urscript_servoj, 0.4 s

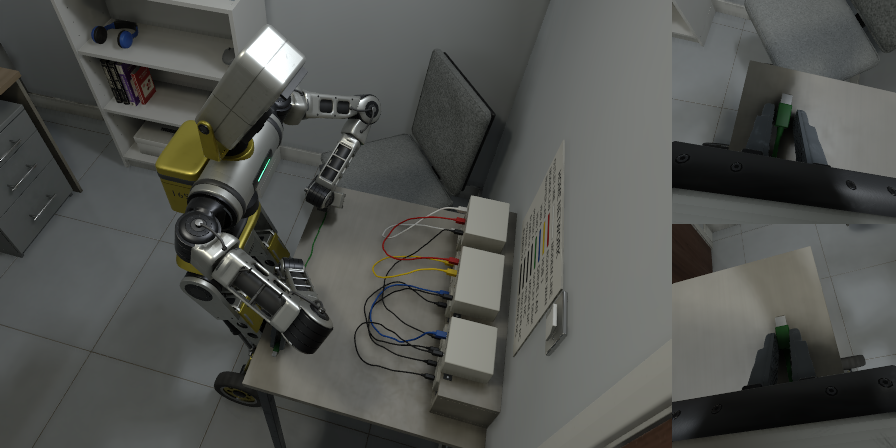R joints 75 21 -136 124 -116 96 28, 201 -236 16, 0 -65 -76, -100 0 0, 14. L joints 65 41 -128 129 -133 105 15, 195 294 16, 1 65 -76, 100 -2 0, 23. Torso joints 423. Base. Camera 493 -754 1285, -16 59 -79, 96 28 1
servoj([1.3073, 0.3620, -2.3755, 2.1662, -2.0218, 1.6710, 0.4857]) # right
rq_move(222) # right
servoj([1.1369, 0.7239, -2.2413, 2.2514, -2.3252, 1.8281, 0.2632]) # left
rq_move(201) # left
set_torso([0.423])
set_base([0.000, 0.000, 0.0000])

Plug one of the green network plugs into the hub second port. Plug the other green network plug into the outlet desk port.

servoj([1.3163, 0.3623, -2.3742, 2.1776, -2.0241, 1.6751, 0.4860]) # right
rq_move(255) # right
servoj([1.1439, 0.7270, -2.2420, 2.2640, -2.3271, 1.8257, 0.2576]) # left
rq_move(255) # left
set_base([0.000, 0.000, 0.0001])
